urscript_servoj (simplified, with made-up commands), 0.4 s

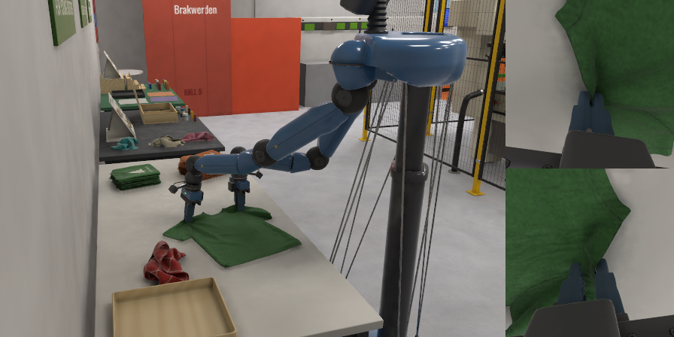R joints -19 21 78 0 -99 -28, 537 -55 27, 0 0 -100, 73 -68 0, 16. L joints -11 46 34 -7 -74 -120, 694 117 27, 14 9 -99, -73 68 -4, 3. Torso joints 697. Base. Camera -72 1685 800, 29 -91 -31, -95 -30 0
right: servoj([-0.3370, 0.3686, 1.3655, 0.0004, -1.7351, -0.4867])
right: rq_move(212)
left: servoj([-0.1987, 0.8072, 0.5963, -0.1167, -1.2839, -2.0920])
left: rq_move(247)
set_torso([0.697])
set_base([0.000, 0.000, 0.0000])

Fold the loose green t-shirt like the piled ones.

right: servoj([-0.3154, 0.3846, 1.3360, 0.0001, -1.7217, -0.5141])
right: rq_move(180)
left: servoj([-0.2054, 0.7998, 0.5974, -0.1088, -1.2247, -2.0799])
left: rq_move(179)
set_base([0.000, 0.000, -0.0002])
